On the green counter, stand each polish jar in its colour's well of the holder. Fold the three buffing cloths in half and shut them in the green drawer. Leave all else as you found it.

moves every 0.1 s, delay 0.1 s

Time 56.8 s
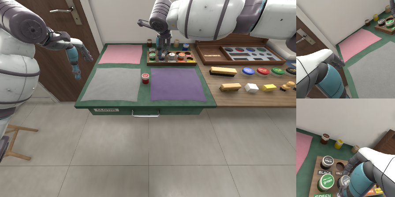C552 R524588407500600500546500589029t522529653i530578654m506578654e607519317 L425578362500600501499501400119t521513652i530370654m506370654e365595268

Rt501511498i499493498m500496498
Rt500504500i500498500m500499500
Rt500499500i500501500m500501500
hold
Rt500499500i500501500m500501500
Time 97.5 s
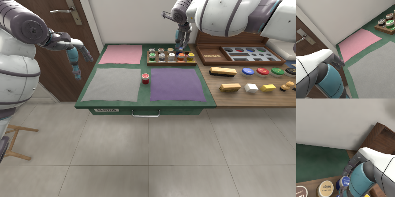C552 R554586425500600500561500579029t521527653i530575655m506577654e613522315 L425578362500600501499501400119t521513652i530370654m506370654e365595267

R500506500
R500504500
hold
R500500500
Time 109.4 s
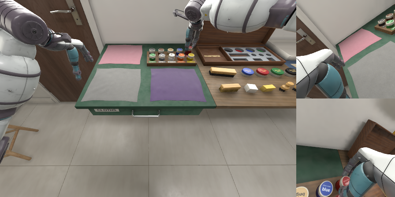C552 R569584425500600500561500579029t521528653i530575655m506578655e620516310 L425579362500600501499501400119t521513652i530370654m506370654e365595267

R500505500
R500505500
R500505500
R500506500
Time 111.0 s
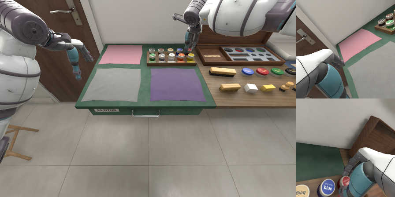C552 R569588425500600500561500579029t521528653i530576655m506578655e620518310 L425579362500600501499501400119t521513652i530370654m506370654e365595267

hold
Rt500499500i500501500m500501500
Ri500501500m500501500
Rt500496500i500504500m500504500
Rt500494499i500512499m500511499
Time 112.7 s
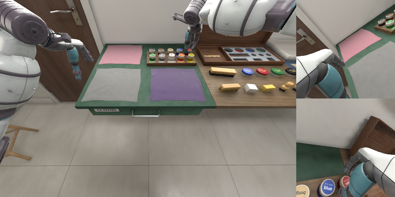C552 R569588425500600500561500579043t521526653i530589655m506589655e620518310 L425579362500600501499501400119t521513652i530370654m506370654e365595267

R500492500
R500491500t500499500i500502500m500502500
R500490500500498500500t500497500i500504500m500504500
R500490500501495500500
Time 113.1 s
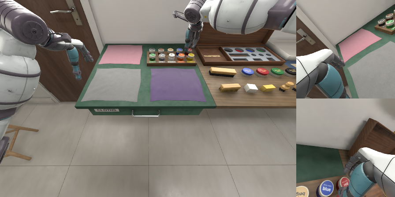C552 R569585425500600500561500579044t521526653i530590655m506590655e620516310 L425579362500600501499501400119t521513652i530370654m506370654e365595267

R500490500501491500500
R500490499501488500500
R500490498501485500500t500499500
R501491497501484500500
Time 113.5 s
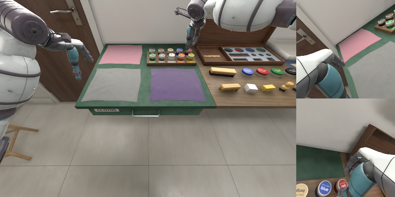C552 R568581425501600501552499585050t521523653i530593655m506593655e623515308 L425579362500600501499501400119t521513652i530370654m506370654e365595267

R501492497501483500500
R501492496501482501500
R501492494501482501500
R502493493501483501500
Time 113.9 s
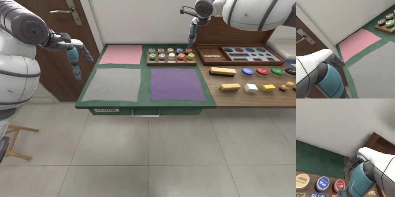C552 R569578424501600502531498595050t521523653i530593655m506593655e629515303 L425579362500600501499501400119t521513652i530370654m506370654e365595267

R502494493501485500500
R502495493501486500500
R500496493501489501500
R501497494500492501500
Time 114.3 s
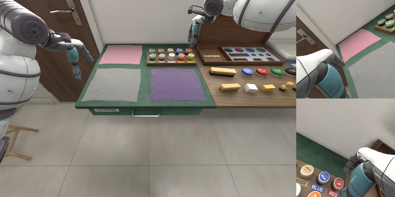C552 R569575421501600504510496599050t521523653i530593655m506593655e635516298 L425579362500600501499501400119t521513652i530370654m506370654e365595267

R501498495500495501500
R501499497500497500500e503498497
Re501495498
hold
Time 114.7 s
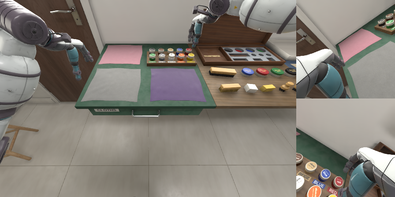C552 R570574419500600504501496600050t521523653i530593655m506593655e638516296 L425579362500600501499501400119t521513652i530370654m506370654e365595267

hold
hold
hold
B497500500
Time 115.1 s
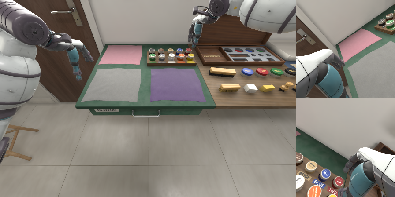C552 R570575419500600504501496600050t521523653i530593655m506593655e637515296 L425579363500600501499501400119t521513652i530370654m506370654e365596267

B488500501
B475500501
B461500502
B449500502
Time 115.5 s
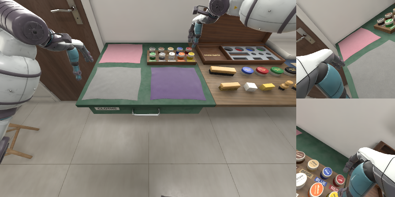C552 R569575418500600504501496600050t521523653i530593655m506593655e637515295 L425579362500600500499500400119t521513652i530370654m506370654e365595266

B440500503
B434499503
B432499503
B432499503
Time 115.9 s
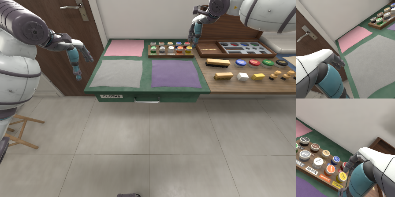C552 R570575419500600504501496600050t521523653i530593655m506593655e637515296 L425579362500600500499500400119t521513652i530370654m506370654e365595267

B435500503
B441500503
B450500503
B462500502
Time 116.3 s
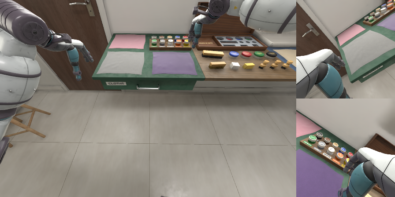C552 R570574419500600504501496600050t521523653i530593655m506593655e637515296 L425579363500600501499501400119t521513652i530370654m506370654e365596268

B475500501
B488500500
hold
hold
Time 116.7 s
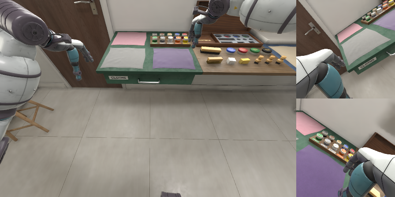C552 R570574419500600505501495600050t521523653i530593655m506593655e637516297 L425579363500600501499501400119t521514652i530370654m506370654e365596268

hold
hold
hold
R500499499
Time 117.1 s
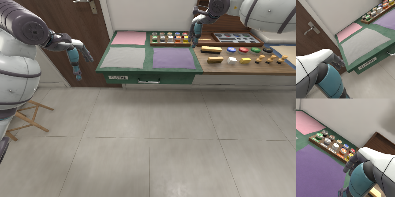C552 R570575419500600504501496600050t521523653i530593655m506593655e637515296 L425579362500600501499501400119t521513652i530370654m506370654e365595267

hold
hold
hold
hold
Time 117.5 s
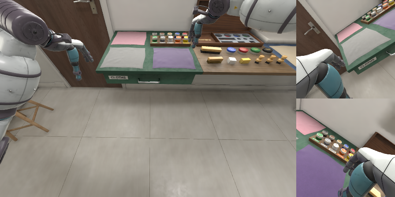C552 R570574419500600504501496600050t521523653i530593655m506593655e637515296 L425579362500600501499501400119t521513652i530370654m506370654e365595267

L503502499501500500500t500497501i500503501m500503500
L507504499502500500500t500494501i500506501m500507500
L512506498503500500500t500491501i500509501m500510500
L514506497504500500500t500489500i500510500m500511500
L518508496506500500500t500489500i500510500m500511500
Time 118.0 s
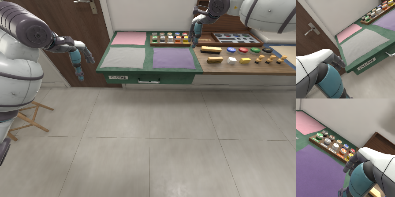C552 R570574419500600504501496600050t521523653i530593655m506593655e637515296 L428580362500600503499503400111t522508653i530377655m506376654e366597267

L521510496507500500500t500489500i500510500m500511500
L525513495509500500500t500489500i500511500m500511500
L528514495511500500500t500489500i500511500m500511500
L531517493514500499500t500489500i500511500m500511500
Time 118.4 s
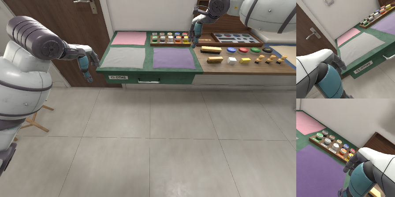C552 R570574419500600504501496600050t521523653i530593655m506593655e637515296 L436584361500599512499512401084t522494653i530390655m506390654e368602264

L532517493516500499500t500489500i500510500m500511500
L534518492517500499500t500490500i500511500m500511500
L534518492518500500500t500491500i500511500m500511500
L534519492519500500500t500492500i500505500m500505500
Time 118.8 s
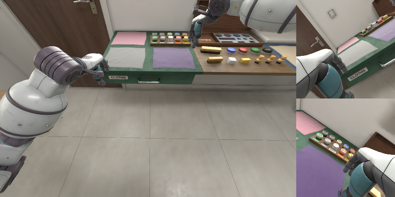C552 R570574419500600504501496600050t521523653i530593655m506593655e638515296 L448590359501595532499532405058t522481653i530403655m506404654e373612256

L534520492520500500500t500498500i500504500m500504500
L534520492521500499500t500498500
L534520492521500499500t500499500i500504500e525532459
L534520493521500500500t501489498i500508498m500504499e529531458
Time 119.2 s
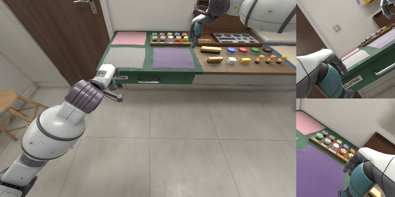C552 R570574419500600504501496600050t521523653i530593655m506593655e637515296 L462597357501583556499556417045t522475653i530410655m506410654e381625243

L534520494521500500500t500498500i500499500m499500500e533530456
L534521494521500500500i500497500m500499500e539530454
L533521494521500500500e542528454
L534522494521500500500e546525456
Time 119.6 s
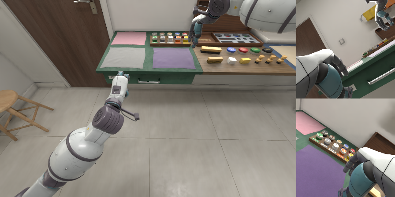C552 R570574419500600504501496600050t521523653i530593655m506593655e637515296 L476604355501564577499577436039t522471653i530412654m505412654e394637226

L534522495520500499500t500501500e548521460
L534523498519500500500e547517469
L533523502517500500500e539513484
L532523510516500500500e527508504
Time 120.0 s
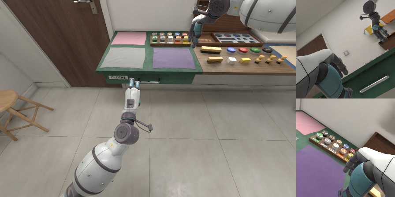C552 R570574419500600504501496600050t521523653i530593655m506593655e637515296 L489611354501541591500591459042t522473653i530410655m506410654e412646211

L529521516515500500500e515504522
L523518522513500500500
L517515524510501500500
L511511525507501500500
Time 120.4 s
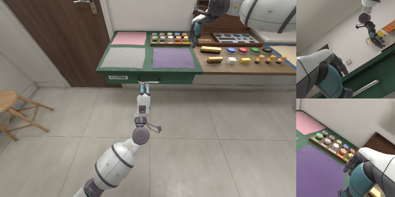C552 R570575419500600504501496600050t521523653i530593655m506593655e637515296 L501618359501522598500598478043t522473653i530410655m506410654e421648217

L507508524505500500500
L504506521
L503504518
L502503514
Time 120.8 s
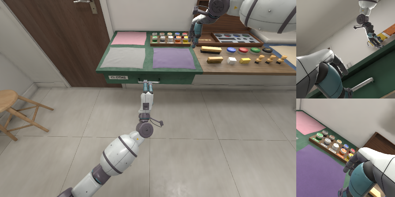C552 R570574419500600504501496600050t521523653i530593655m506593655e637515296 L505621369501513599500599487043t521473653i530410655m506410654e422647228

L501502511
hold
hold
hold
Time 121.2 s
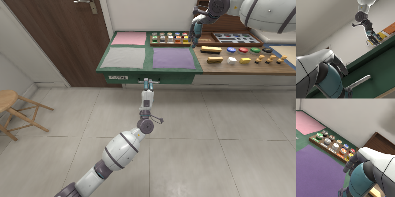C552 R570575419500600504501496600050t521523653i530593655m506593655e637515296 L505622373501514599500599486043t521473653i530410655m506410654e424647232

hold
L500501503
L500502505
L500502506
L500502505
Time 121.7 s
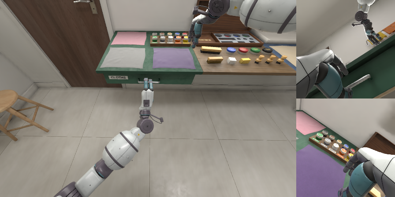C552 R570574419500600504501496600050t521523653i530593655m506593655e637515296 L505623374501514599500599486043t521473653i530410655m506410654e424647233

L500503505
L500503506
L500503506
L500502506
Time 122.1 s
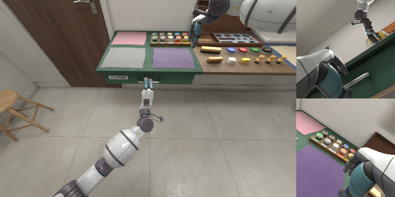C552 R570574419500600504501496600050t521523653i530593655m506593655e637515296 L505624376501514599500599486043t521473653i530410655m506410654e424646235

L500502506
L500501506
L500501506
L500502506
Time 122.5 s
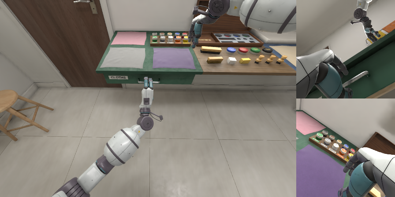C552 R570574419500600504501496600050t521523653i530593655m506593655e637515296 L505624379501514599500599486043t521473653i530410655m506410654e425646237

L500502506
L500501506
L500501506500501500500
L500501506
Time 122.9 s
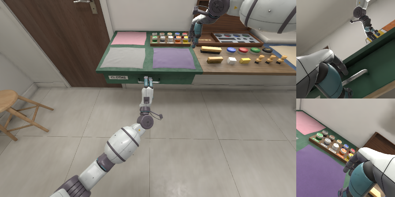C552 R570575419500600504501496600050t521523653i530593655m506593655e637515296 L505625381501514599500599486043t522473653i530410655m506410654e425646238

L500501506
L501501506
L501501506
L500501506
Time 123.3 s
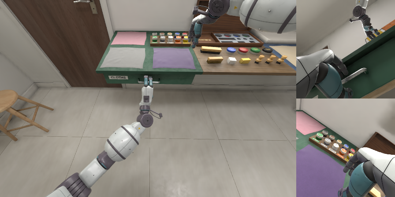C552 R570574419500600504501496600050t521523653i530593655m506593655e637515296 L505625384502514599499599486043t521473653i530410655m506410654e425645241

L500501505
hold
hold
hold
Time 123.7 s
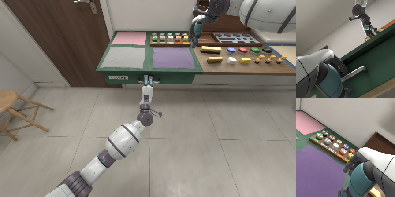C552 R570574419500600504501496600050t521523653i530593655m506593655e637515296 L505626386502514599499599486043t522473653i530410655m506410654e426645242

Lt500497500i500503500m500503500
Lt500495500i500505500m500505500
Li500505500
Lt500496500i500505500m500505500
Lt500496500i500505500m500505500
Li500505500m500505500
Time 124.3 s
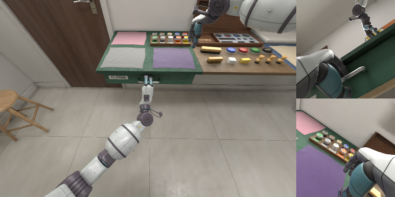C552 R570575419500600504501496600050t521523653i530593655m506593655e637515296 L505626386502514599499599486033t522468653i530416655m506416654e426645242

Lt500496500i500505500m500505500
Lt500496500i500505500m500505500
Lt500496500i500505500m500505500
Lt499496500i500505500m500505500
